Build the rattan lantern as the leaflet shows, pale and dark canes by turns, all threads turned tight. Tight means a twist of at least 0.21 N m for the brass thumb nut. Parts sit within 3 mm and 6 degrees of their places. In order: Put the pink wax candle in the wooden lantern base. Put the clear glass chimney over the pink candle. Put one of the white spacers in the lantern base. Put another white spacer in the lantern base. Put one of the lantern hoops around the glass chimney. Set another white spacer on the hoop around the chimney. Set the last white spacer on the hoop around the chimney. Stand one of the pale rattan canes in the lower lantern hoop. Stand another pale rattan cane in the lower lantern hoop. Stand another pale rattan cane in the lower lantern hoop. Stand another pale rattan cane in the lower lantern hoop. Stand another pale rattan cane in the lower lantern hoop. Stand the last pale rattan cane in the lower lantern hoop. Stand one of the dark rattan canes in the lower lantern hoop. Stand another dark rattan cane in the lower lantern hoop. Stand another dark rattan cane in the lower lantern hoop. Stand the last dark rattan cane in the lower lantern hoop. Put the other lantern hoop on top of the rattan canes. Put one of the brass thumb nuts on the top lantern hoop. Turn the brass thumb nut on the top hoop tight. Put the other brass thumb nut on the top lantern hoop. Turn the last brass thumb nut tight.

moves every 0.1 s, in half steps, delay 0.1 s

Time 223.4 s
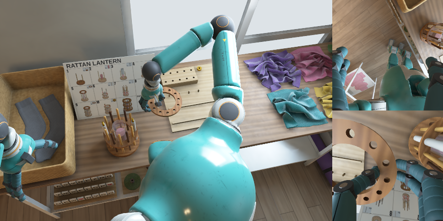C559 R493738398499600502410500456020t500482645i512519646m488519646e558660432 L423668302500600500540500592126t500575645i512426647m488426647e420646235

R420460456e412482480
R420460456498502500500e414482474
R420458456
R420458456
R418460454
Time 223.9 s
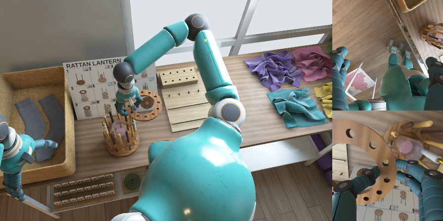C559 R471726385500600501409500457020t500482645i512519646m488519646e534655426 L423668302500600500540500592126t500575645i512426647m488426647e420646235

R418462454500502502500
R420470456e428488451
R425500461502502500500e430500451
R437532466e437518460
R462548478e460526480
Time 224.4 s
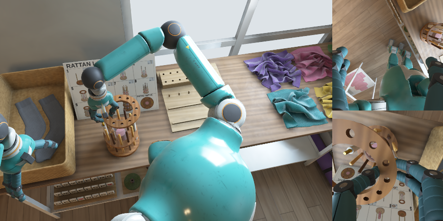C559 R449721373500600501409500459020t500482645i512519646m488519646e513653414 L423668302500600500540500592126t500575645i512426647m488426647e420645235

R487548493e482524496
R498532500
R500514500
hold
hold
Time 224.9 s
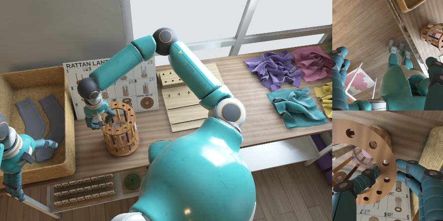C559 R446730372500600501409500459020t500482645i512519646m488519646e507658411 L423668302500600500540500592126t500575645i512426647m488426647e420645235

hold
hold
R502508502
R502518502498498500500
R502522500
R502518500500500498500
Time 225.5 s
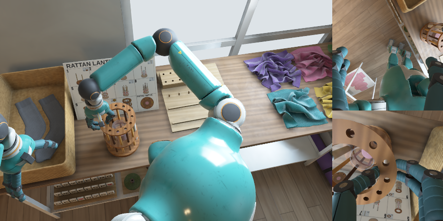C559 R446732372500600500409500458020t500482645i512519646m488519646e507660412 L423668302500600500540500592126t500575645i512426647m488426647e420645235

R500516500
R500516500
R500518500
R500518500
R500518500
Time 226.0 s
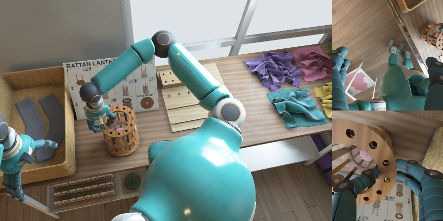C559 R446737372500600501409501458020t500482645i512519646m488519646e506662412 L423668302500600500540500592126t500575645i512426647m488426647e420645235

R500516500
R500510500
hold
hold
Rt500520492m500484495
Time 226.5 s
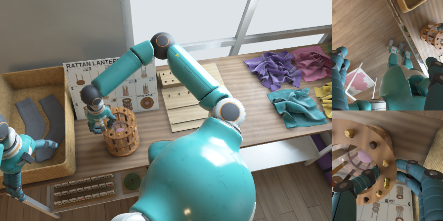C559 R446740372500600501409501458020t500482645i512519646m488519646e505664412 L423668302500600500540500592126t500575645i512426647m488426647e420645235

Rt500510497i500492498m500492498
Rt500499500i500501500m500500501
Rt500499500i500502500m500501500
Rt500498500i500503500m500503500
Rt500497499i500504500m500504499
Rt500490499i500508500m500509499
Rt500491500i500506500m500507500
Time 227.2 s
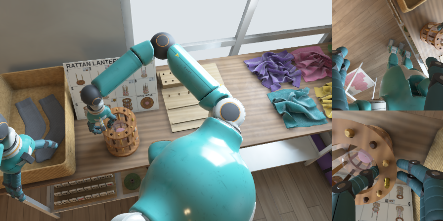C559 R446740372500600501409501458029t500478645i512524647m488523647e505664412 L423668302500600500540500592126t500575645i512426647m488426647e420646235

hold
hold
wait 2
R500498500
R500478500
R502450500e512468499
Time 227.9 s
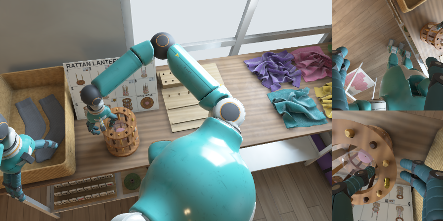C559 R446740372501600501409501458042t500470646i512529647m488529647e505664412 L423668302500600500540500592126t500575645i512426647m488426647e420645235

R515430509500498500500e526456506
R534420521500494500500e544456518
R557442536500488500500e563470534
R576480549500484500500e578486548
R585514556500484500500e583504552
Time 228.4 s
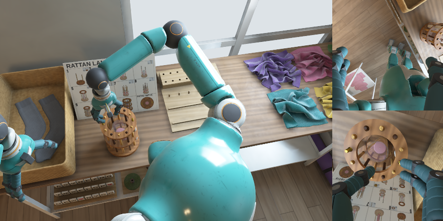C559 R455723378499600501412500452042t500470646i512529647m488529647e515655416 L423667302500600500540500592126t500575645i512426647m488426647e420645235

R587526556500484500500e586512548
R587526554500484498500e590512543
R585532554500484498500e589516537
R585530556500484500500e596516529
R587530554500484498500e598516523
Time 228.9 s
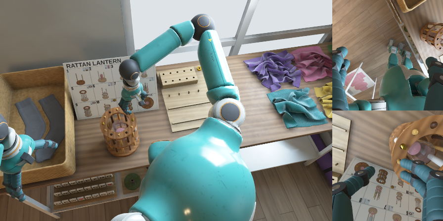C559 R479731393499600501420500439042t500470646i512529647m488529647e540657429 L423668302500600500540500592126t500575645i512426647m488426647e420646235

R585528554500484498500e597512513
R585534554500484498500
R583528556500482500500
R585530556500482500500
R587530554500484500500
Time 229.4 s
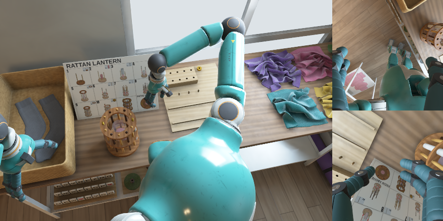C559 R503739409500600501431500427042t500470646i512529647m488529647e568662432 L423668302500600500540500592126t500575645i512426647m488426647e420646235

R585530554500484500500
R585530554500484498500
R585532556500484498500
R585532556502484500500
R585530556502484500500
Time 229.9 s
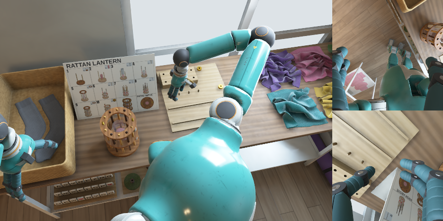C559 R527748424500600501443501418042t500470646i512529647m488529647e595664425 L423668302500600500540500592126t500575645i512426647m488426647e420646235

R585530554500482500500
R585530554500482500500
R585530554500484500500
R587530554500484498500e535500469
R585530554502482498500e529504475
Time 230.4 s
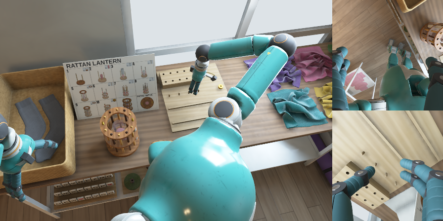C559 R552756439500600500457500410042t500470646i512529647m488529647e611663413 L423668302500600500540500592126t500575645i512426647m488426647e420646235

R583528556502482500500
R585530554500484500500
R585530554500484500500
R585530556502482500500
R585530556502482500500
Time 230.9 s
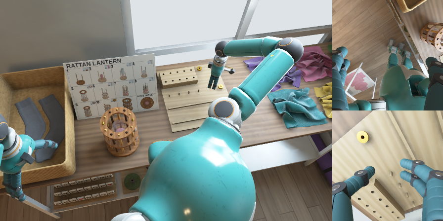C559 R575764454500600500472500404042t500470646i512529647m488529647e616663408 L423668302500600500540500592126t500575645i512426647m488426647e420646235

R570532545500486500500
R544534528500492498500
R521528514502496498500
R509516507502498500500
R504506502500498500500
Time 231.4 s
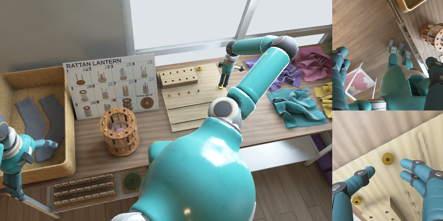C559 R589773463500600501480501402042t500470646i512529647m488529647e613664412 L423668302500600500540500592126t500575645i512426647m488426647e420646235

R500502500
hold
R500500500
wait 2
R500516500m500499500
R500534500t500504499i500497499m500497499
